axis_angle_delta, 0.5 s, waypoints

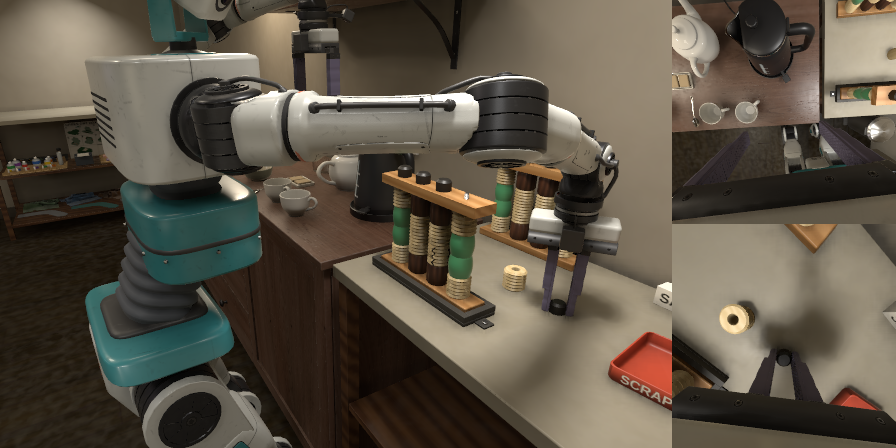R 539 -423 14, 0 0 -100, 49 -87 0, 27. L 400 141 314, 0 0 -100, 0 -100 0, 128. Base. Camera -153 -771 443, 51 78 -37, 83 -56 -2

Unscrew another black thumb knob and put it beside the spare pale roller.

right position: 0.0 0.0 0.2; rotation: 0.63 0.69 0.37 0.1; gripper: 4.3
left position: 0.0 0.0 0.0
base: 0.0 0.0 0.0
